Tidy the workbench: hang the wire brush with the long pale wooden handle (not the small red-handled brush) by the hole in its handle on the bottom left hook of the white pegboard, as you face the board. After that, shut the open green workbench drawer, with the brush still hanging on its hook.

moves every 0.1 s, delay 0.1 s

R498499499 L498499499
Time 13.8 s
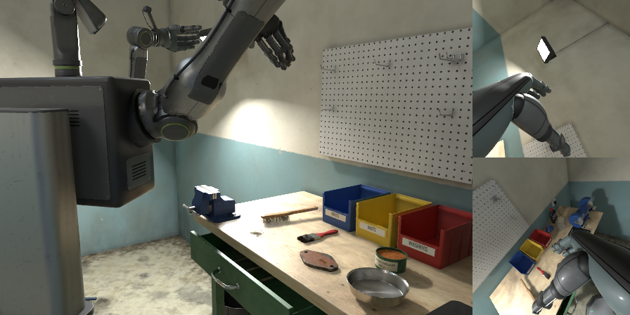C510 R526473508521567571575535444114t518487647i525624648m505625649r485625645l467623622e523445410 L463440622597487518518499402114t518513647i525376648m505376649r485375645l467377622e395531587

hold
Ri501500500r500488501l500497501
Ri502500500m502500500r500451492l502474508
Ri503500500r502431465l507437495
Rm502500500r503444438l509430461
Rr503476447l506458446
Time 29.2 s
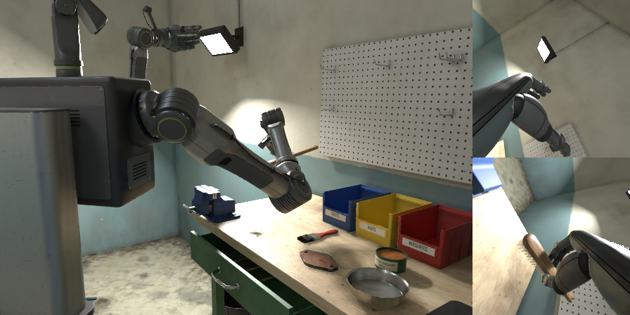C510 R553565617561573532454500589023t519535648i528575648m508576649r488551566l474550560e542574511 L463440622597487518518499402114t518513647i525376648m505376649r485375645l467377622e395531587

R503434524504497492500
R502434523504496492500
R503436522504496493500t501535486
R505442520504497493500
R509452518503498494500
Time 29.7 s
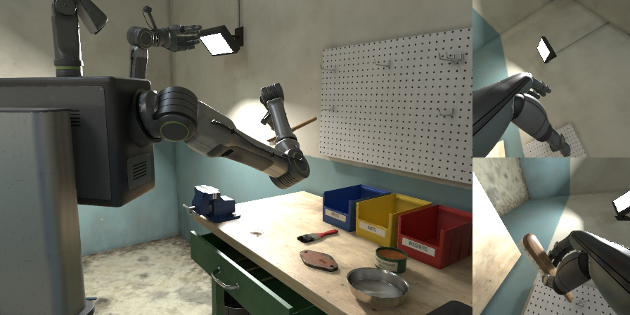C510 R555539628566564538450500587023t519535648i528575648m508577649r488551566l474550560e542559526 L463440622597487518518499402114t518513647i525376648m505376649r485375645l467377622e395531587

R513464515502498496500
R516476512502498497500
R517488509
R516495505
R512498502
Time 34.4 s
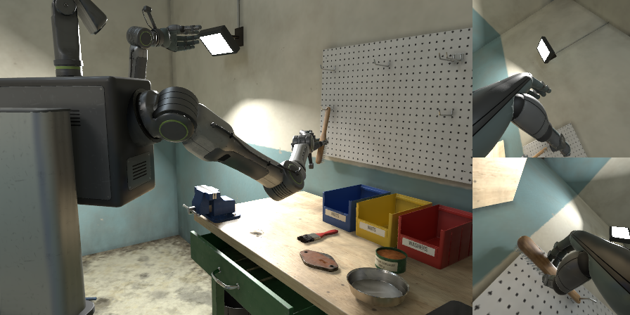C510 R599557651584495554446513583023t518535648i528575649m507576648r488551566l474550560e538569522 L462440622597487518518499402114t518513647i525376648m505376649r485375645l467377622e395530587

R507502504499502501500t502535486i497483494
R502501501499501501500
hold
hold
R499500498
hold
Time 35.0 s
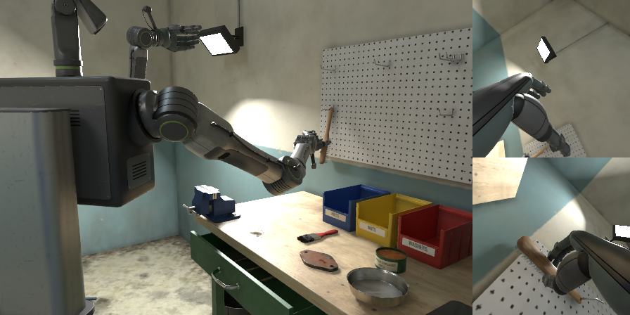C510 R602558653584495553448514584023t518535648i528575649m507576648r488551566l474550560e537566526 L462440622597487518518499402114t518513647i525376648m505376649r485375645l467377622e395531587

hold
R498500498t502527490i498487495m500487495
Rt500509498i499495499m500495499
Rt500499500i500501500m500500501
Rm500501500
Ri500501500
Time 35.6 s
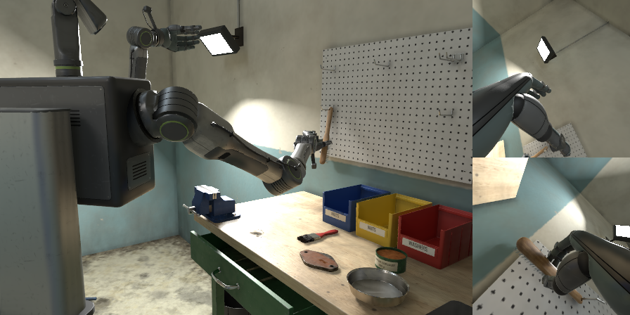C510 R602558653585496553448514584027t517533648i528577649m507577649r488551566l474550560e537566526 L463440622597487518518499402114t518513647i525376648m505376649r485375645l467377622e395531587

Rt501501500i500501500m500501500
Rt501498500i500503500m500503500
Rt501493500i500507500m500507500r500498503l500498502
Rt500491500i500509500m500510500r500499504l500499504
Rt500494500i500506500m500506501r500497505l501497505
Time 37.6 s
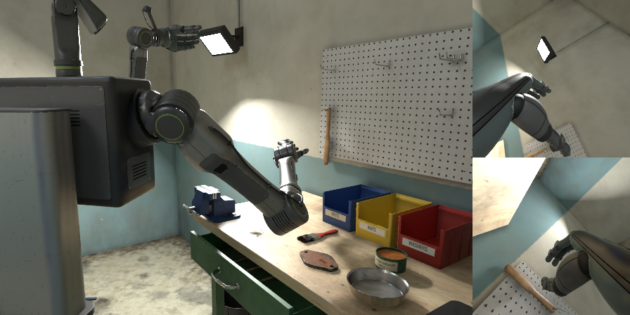C510 R569565629574492566436518574031t518531648i528579650m507580649r488548578l474547571e537587497 L463440622598487518518499402114t518513647i525376648m505376649r485375645l467377622e395531587

R448524451499491498500t500511500i500494500m500490500
R449525450499492498500t500504500i500494500m500495500
R450525450499492498500t500504500i500495500m500496500
R450525449499493498500t500503499i499497499m500498499
R451525449499493498500t501510497i499495498m500495498r500500498l501500498
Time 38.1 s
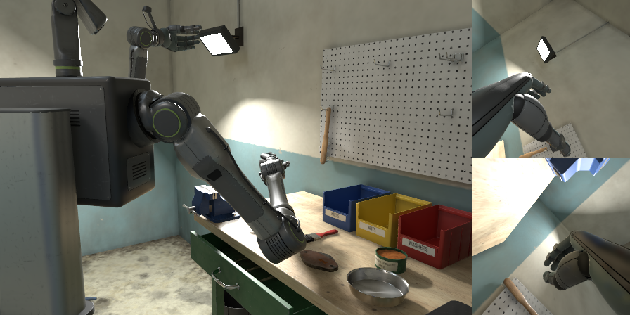C510 R548575609566491574428521566008t518543648i528568650m507569649r488548578l474547571e531598475 L463440622598487518518499402114t518513647i525376648m505376649r485375645l467377622e395531587

R451526449499493499500t500501500i500499500m500499500r500500501l501500500
R452526448498494499500t500504499i500497500m500498500r500500499l500500499
R453526447498494499500t500507498i499496499m500497499r500500497l500500497
R455526447498495499500t500497501i500501500m500501501r500500501l500500501
R456527446498495499500
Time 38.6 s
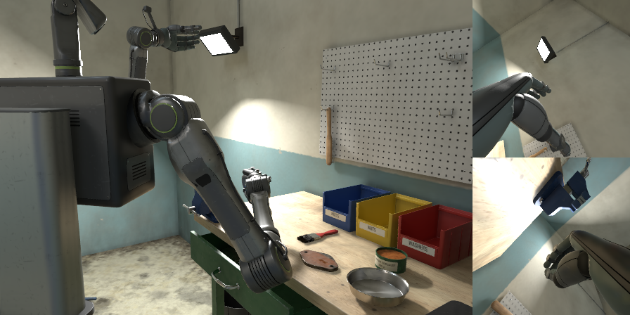C510 R529586589559492580423524560000t518551646i527564648m507564648r488548576l475547568e519607453 L463440622598487518518499402114t518513647i525376648m505376649r485375645l467377622e395531587

R458528446499495500500l500500502
R459530445498496500500m500501500
R462532445498496500500
R464533444498497500500
R467535444498498500500
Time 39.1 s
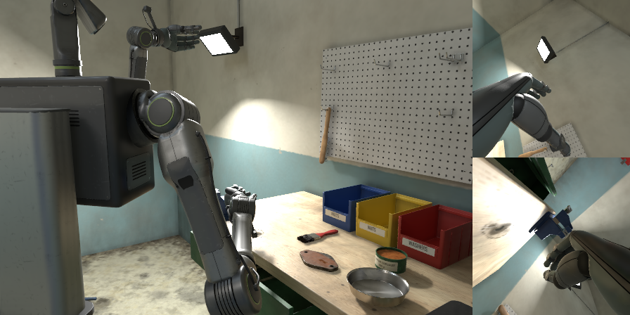C510 R513598567555494583420526554005t518544648i528567649m507567649r488548579l474547571e500611430 L463440622597487518518499402114t518513647i525376648m505376649r485375645l467377622e395531587

R470536443497499500500
R472537443497499500500
R474537442496500500500
R476538441496501501500
R479538440496502501500
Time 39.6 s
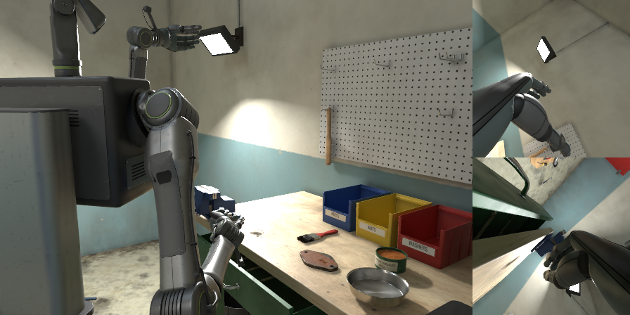C510 R502613544554497584419528552005t518544648i528567649m507567649r488548579l474547571e476606407 L463440622597487518518499402114t518513647i525376648m505376649r485375645l467377622e395531587

R482538440496503501500
R485539440496503500500
R489540440496504500500
R492541441497505500500
R497544443497506500500
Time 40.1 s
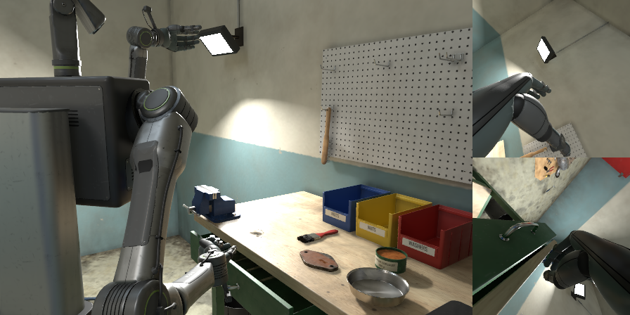C510 R496629521557502582421530554005t518544648i528567649m507567649r488548579l474547571e457595389 L463440622597487518518499402114t518513647i525376648m505376649r485375645l467377622e395531587

R503547446497507499500
R510550452497507499500
R516552457497507499500
R522550466498507498500
R526545475498507498500
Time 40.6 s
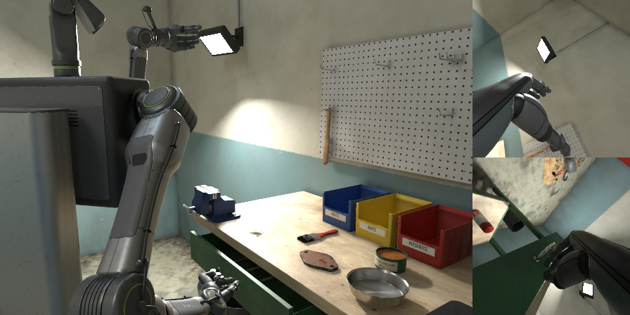C510 R499649501564505577426532559005t518544648i528567649m507567649r488548579l474547571e452588382 L463440622597487518518499402114t518513647i525376648m505376649r485375645l467377622e395531587

R528534487499506498500
R529523497
R530512508499503499500
R532505514
R535501520
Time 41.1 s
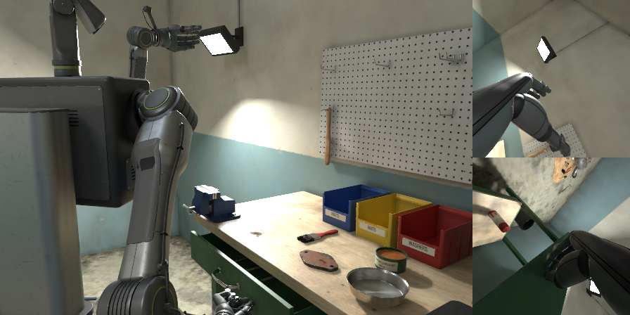C510 R511661497568504573431534563003t517546647i528567649m507567649r488548579l474547571e461591385 L463440622597487518518499402114t518513647i525376648m505376649r485375645l467377622e395531587

R538500523
R539499525t502496501
R539499524
R536499522t503496501
R531498519t503495501
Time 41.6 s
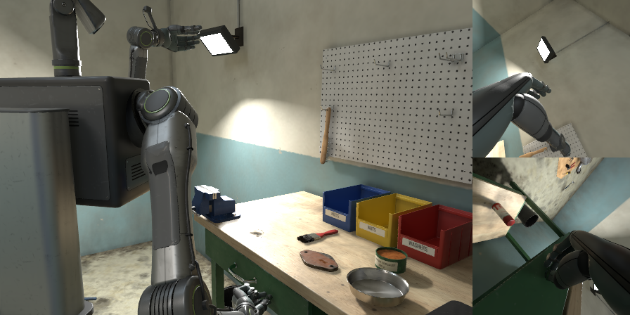C510 R526661506569505572431535563003t516546647i528567649m507567649r488548579l474547571e476595391 L463440622597487518518499402114t518513647i525376648m505376649r485375645l467377622e395531587

R524498515t503495502
R519499511
R513499508
R509498506t500499500
R505498504t499502499
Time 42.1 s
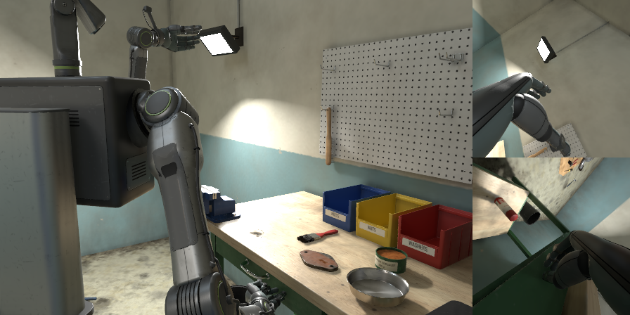C510 R535661512569505572431535563007t519542649i528567649m507567649r488548579l474547571e486597395 L463440622597487518518499402114t518513647i525376648m505376649r485375645l467377622e395531587

Rt499501499
R503499504
R503499504t498500500
L499500500
Rt499498501
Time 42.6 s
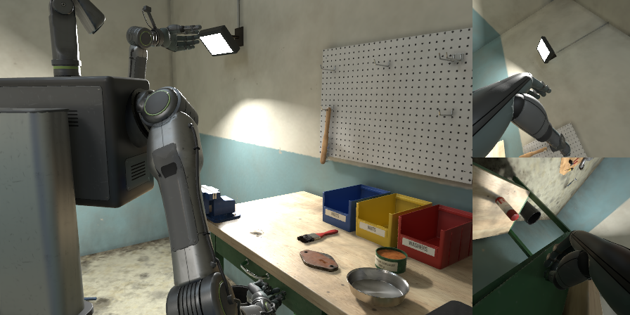C510 R536661512570505572432535564003t518546647i528567649m507567649r488548579l474547571e487597396 L462440622597487518518499402114t518513647i525376648m505376649r485375645l467377622e395531587

hold
R501498504t499496502
hold
Rt499495502
Rt499494502
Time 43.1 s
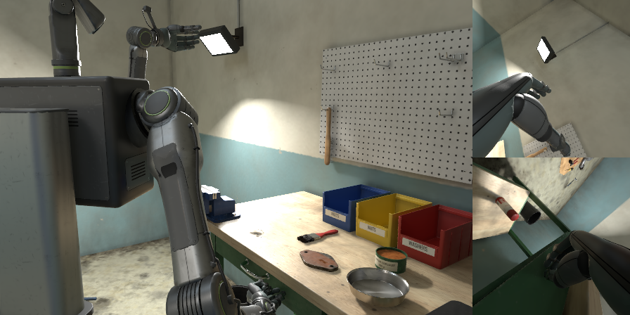C510 R536661512570505572432535564002t518547648i528567649m507567649r488548579l474547571e487597396 L462440621597487518518499402114t518513647i525376648m505376649r485375645l467377622e395531587

hold
Rt499493501
R498498502
R494498499t499491501i500501500m500501500
R484499493t498487502i500505500m500505500
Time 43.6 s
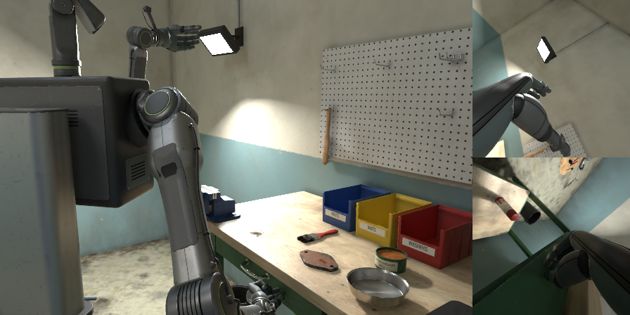C510 R535661512569505572431535564004t519545648i528567649m507567649r488548579l474547571e487597396 L463440622597487518518499402114t518513647i525376648m505376649r485375645l467377622e395531587

R474499486t498484501i500508500m500508500
R463499478t500490499i500510500m500510500
R456498473t501494499i500511500m500510500
R457498474t501495499i500511500m500510500
R462498477t501493500i500511500m500511500
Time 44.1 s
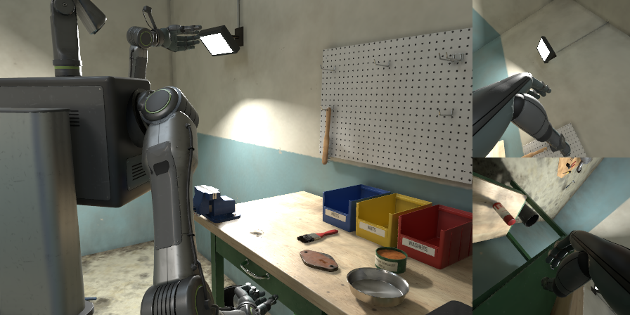C510 R524661505569505572431535564034t517528648i528580649m507580649r488548579l474547571e477595391 L463440621597487518518499402114t518513647i525376648m505376649r485375645l467377622e395531587

R471499483t500491500i500510500m500511500 L499499500
R480499488t500490500i500510500m500511500
Rt500489500i500510500m500510500
R494499496t500489500i500511500m500510500
Rt500489500i500511500m500510500
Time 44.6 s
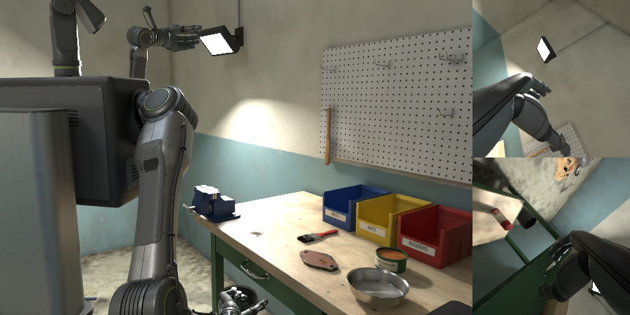C510 R514661499569505572431535564067t518514648i528598649m508598649r488548579l474547571e465593387 L463440622597487518518499402114t518513647i525376648m505376649r485375645l467377622e395531587

Rt500489500i500511500m500511500
Rt500489500i500510500m500511500
Rt500489500i500510500m500511500
Rt500489500i500509500m500510500
Rt501490499i500506501m500510500
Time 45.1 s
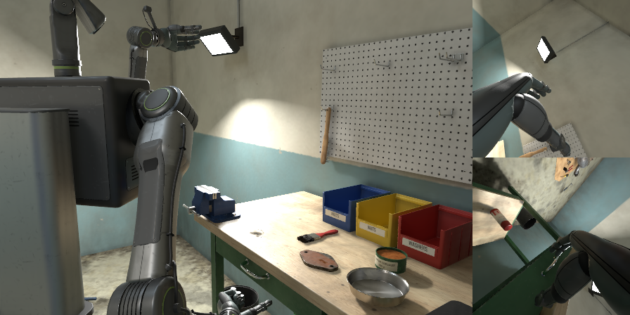C510 R514661499569505572431535564103t517495648i528616649m508616649r488548579l474547571e465592387 L463440622597487518518499402114t518513647i525376648m505376649r485375645l467377622e395531587

R500500500m500507500
Ri500504499
Rt500499500
hold
hold
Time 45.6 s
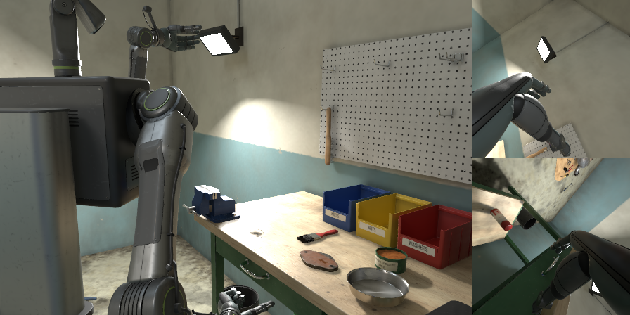C510 R514661499569505572431535564114t518487647i528624649m508624649r488548579l474547571e465593387 L463440622597487518518499402114t518513647i525376648m505376649r485375645l467377622e395531587

hold
hold
hold
hold
hold
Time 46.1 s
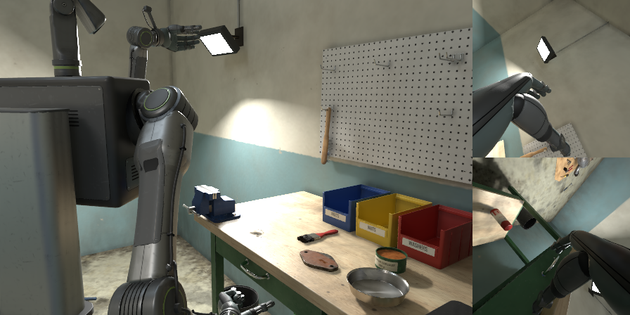C510 R514661499569505572431535564114t518487647i528624648m508624649r488548579l474547571e465593387 L463440622597487518518499402114t518513647i525376648m505376649r485375645l467377622e395531587

hold
hold
hold
hold
hold
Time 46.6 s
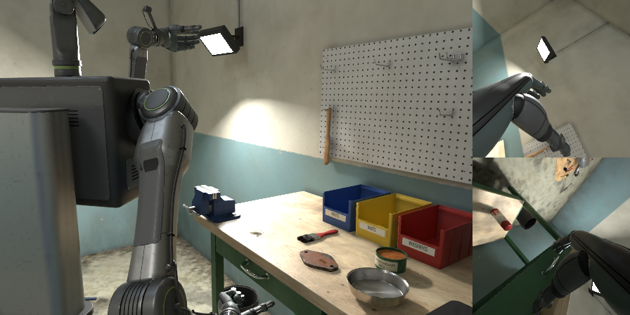C510 R514661499569505572431535564114t518487647i528624648m508624649r488548579l474547571e465593387 L463440622597487518518499402114t518513647i525376648m505376649r485375645l467377622e395531587

hold
hold
hold
hold
hold
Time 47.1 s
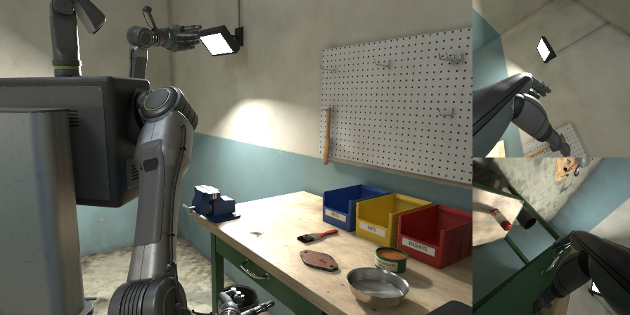C510 R514661499569505572431535564114t518487647i528624648m508624649r488548579l474547571e465593387 L463440622597487518518499402114t518513647i525376648m505376649r485375645l467377622e395531587

hold
hold
hold
hold
hold
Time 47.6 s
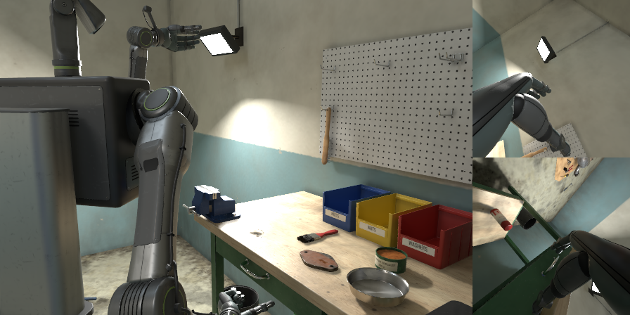C510 R514661499569505572431535564114t518487647i528624648m508624649r488548579l474547571e465593387 L463440622597487518518499402114t518513647i525376648m505376649r485375645l467377622e395531587

hold
hold
hold
hold
hold
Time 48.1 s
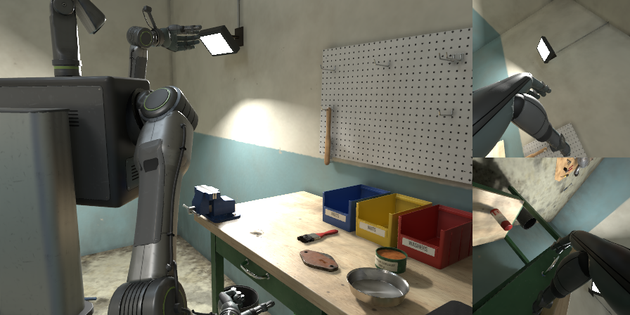C510 R514661499569505572431535564114t518487647i528624648m508624649r488548579l474547571e465593387 L463440622597487518518499402114t518513647i525376648m505376649r485375645l467377622e395531587

hold
hold
hold
hold
hold
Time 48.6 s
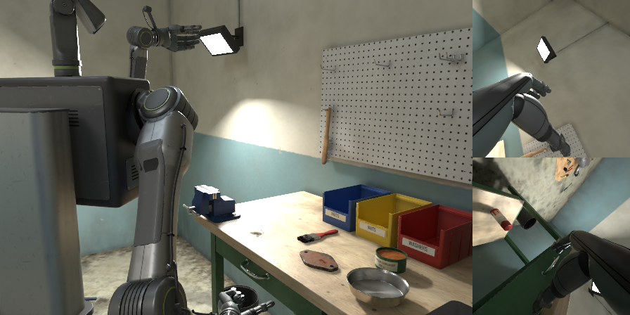C510 R514661499569505572431535564114t518487647i528624648m508624649r488548579l474547571e465593387 L463440622597487518518499402114t518513647i525376648m505376649r485375645l467377622e395531587

hold
hold
hold
hold
hold
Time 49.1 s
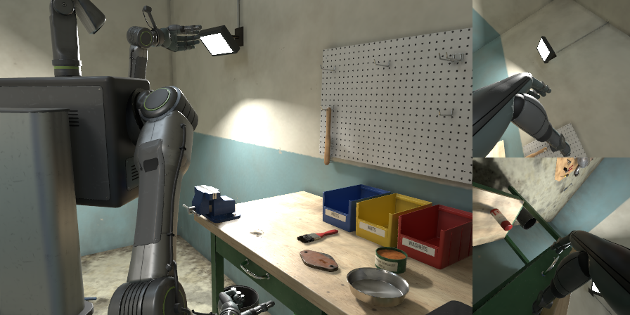C510 R514661499569505572431535564114t518487647i528624648m508624649r488548579l474547571e465593387 L463440622597487518518499402114t518513647i525376648m505376649r485375645l467377622e395531587

hold
hold
hold
hold
hold
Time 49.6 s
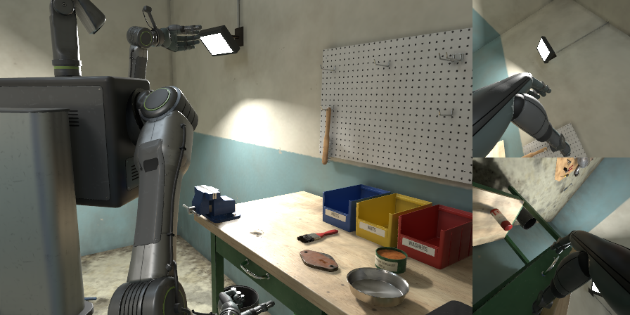C510 R514661499569505572431535564114t518487647i528624648m508624649r488548579l474547571e465593387 L463440622597487518518499402114t518513647i525376648m505376649r485375645l467377622e395531587

hold
hold
hold
hold
hold
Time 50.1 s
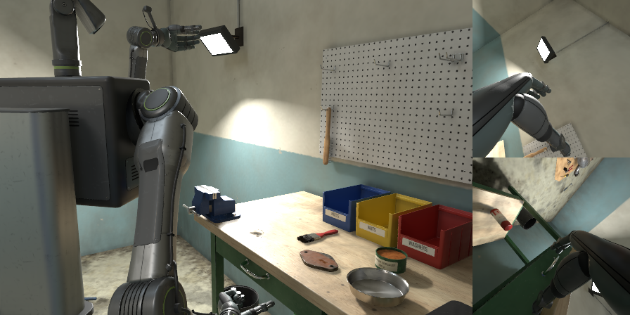C510 R514661499569505572431535564114t518487647i528624648m508624649r488548579l474547571e465593387 L463440622597487518518499402114t518513647i525376648m505376649r485375645l467377622e395531587

hold
hold
hold
hold
hold
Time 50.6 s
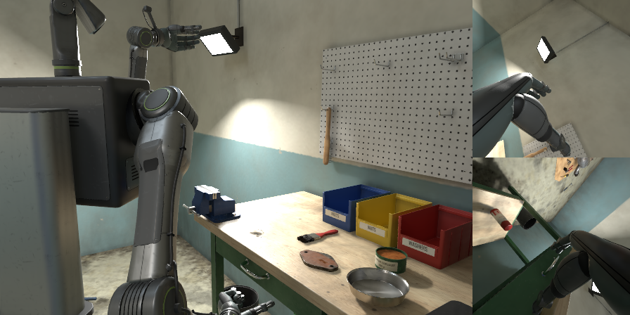C510 R514661499569505572431535564114t518487647i528624648m508624649r488548579l474547571e465593387 L463440622597487518518499402114t518513647i525376648m505376649r485375645l467377622e395531587

hold
hold
hold
hold
hold
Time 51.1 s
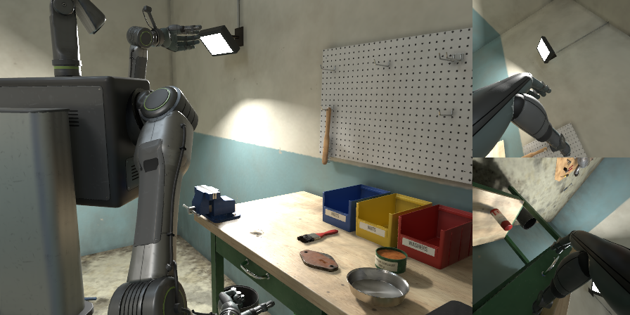C510 R514661499569505572431535564114t518487647i528624648m508624649r488548579l474547571e465593387 L463440622597487518518499402114t518513647i525376648m505376649r485375645l467377622e395531587

hold
hold
hold
hold
hold
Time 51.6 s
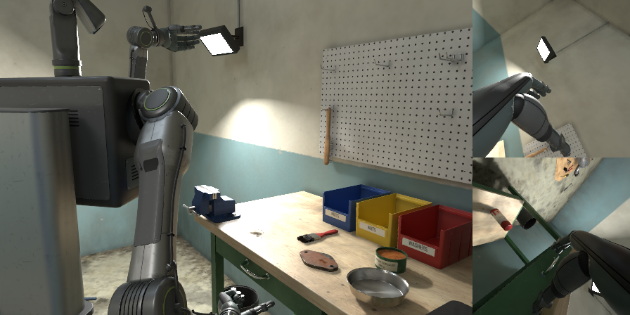C510 R514661499569505572431535564114t518487647i528624648m508624649r488548579l474547571e465593387 L463440622597487518518499402114t518513647i525376648m505376649r485375645l467377622e395531587

hold
hold
hold
hold
hold
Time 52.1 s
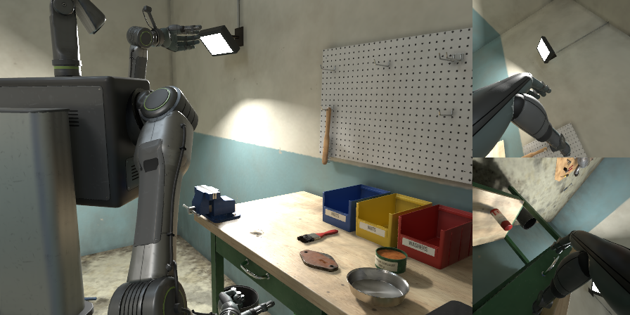C510 R514661499569505572431535564114t518487647i528624648m508624649r488548579l474547571e465593387 L463440622597487518518499402114t518513647i525376648m505376649r485375645l467377622e395531587

hold
hold
hold
hold
hold
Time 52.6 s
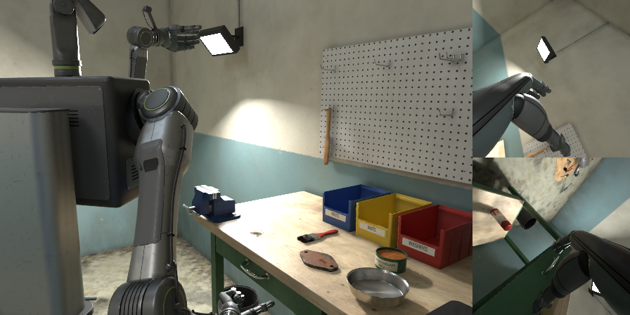C510 R514661499569505572431535564114t518487647i528624648m508624649r488548579l474547571e465593387 L463440622597487518518499402114t518513647i525376648m505376649r485375645l467377622e395531587

done
